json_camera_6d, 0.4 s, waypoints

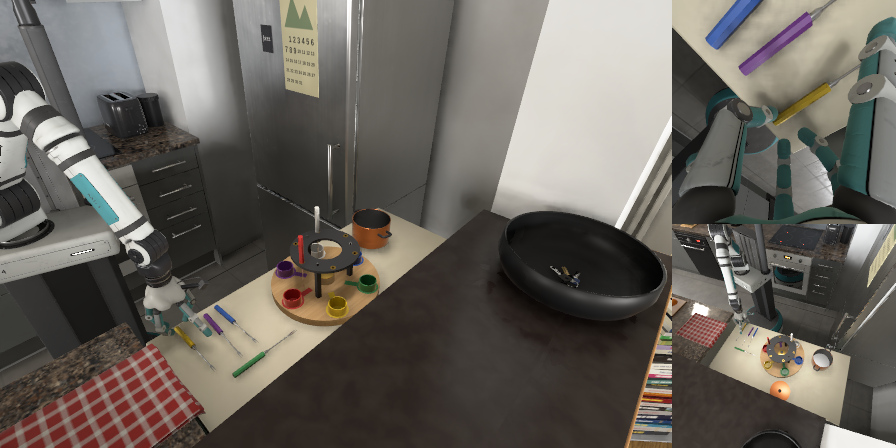R -433 267 985, 3 85 53, -69 40 -61, 36, tips 0 -26 147, 112 -36 130, 16 21 147, -15 21 147, -111 -36 131. Base. Camera 809, 0 -83 -55
{"arm": {"position": [-0.433, 0.267, 0.985], "rotation": [0.727, 0.340, -0.596, -0.686, 0.403, -0.606], "gripper": 0.036, "thumb": [0.000, -0.026, 0.147], "index": [0.112, -0.036, 0.130], "middle": [0.016, 0.021, 0.147], "ring": [-0.015, 0.021, 0.147], "little": [-0.111, -0.036, 0.131]}, "base": [0.000, 0.000, 0.000]}

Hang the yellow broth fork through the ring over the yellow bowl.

{"arm": {"position": [-0.432, 0.288, 0.997], "rotation": [0.727, 0.340, -0.596, -0.686, 0.395, -0.611], "gripper": 0.022, "thumb": [0.000, -0.017, 0.147], "index": [0.113, -0.037, 0.129], "middle": [0.011, 0.015, 0.147], "ring": [-0.011, 0.015, 0.147], "little": [-0.113, -0.037, 0.129]}, "base": [0.000, 0.000, 0.000]}
